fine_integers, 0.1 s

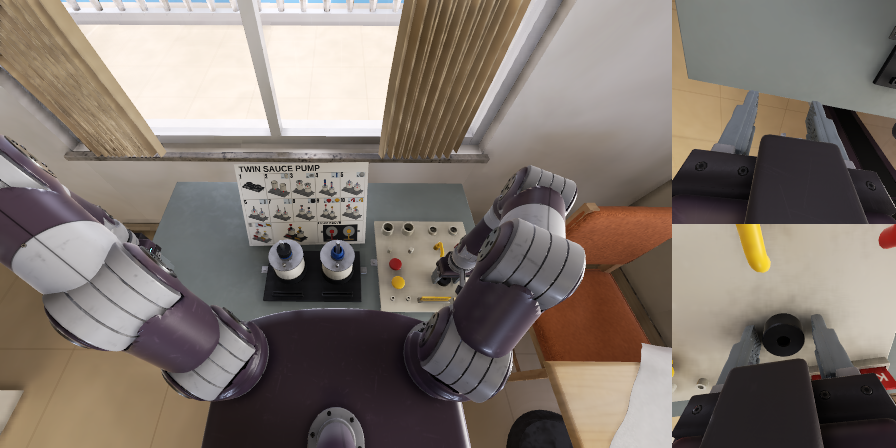R 325 -361 15, 0 0 -100, 0 -100 0, 58. L 274 466 215, -1 -1 -100, 2 -100 1, 54. Base. Head 0 58. Camera 11 0 865, 53 0 -85, 0 -100 0
32543,-36070,1465,31378,58,-60,5751,27450,46571,21463,31310,379,-97,5380,0,0,0,12,10138

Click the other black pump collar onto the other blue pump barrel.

32426,-36024,1492,31359,59,-38,5751,27428,46595,21451,31301,381,-87,5380,-6,2,1,12,10138
